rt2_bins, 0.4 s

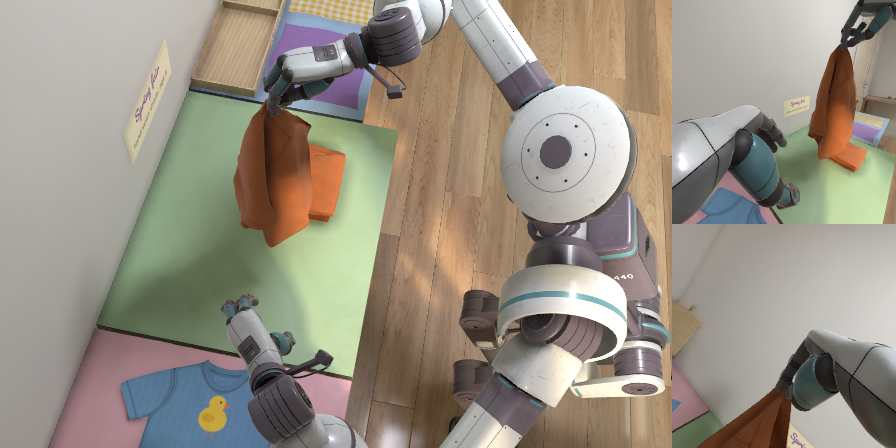R 704 -4 1311, 52 22 -83, 75 34 56, 0, tips 11 61 146, 28 58 150, 9 56 79. L 641 318 1086, -8 -61 -79, -87 43 -24, 70, tips 21 -13 154, 29 -103 155, 6 -104 154. Base. Camera 481 874 2389, 5 -52 -85, -98 -19 6

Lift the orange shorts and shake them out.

0 125 126 127 122 130 156 255 128 128 128 128 128 128 128 128 128 136 122 132 130 131 122 105 128 128 128 128 128 128 128 128 128 128 128 128
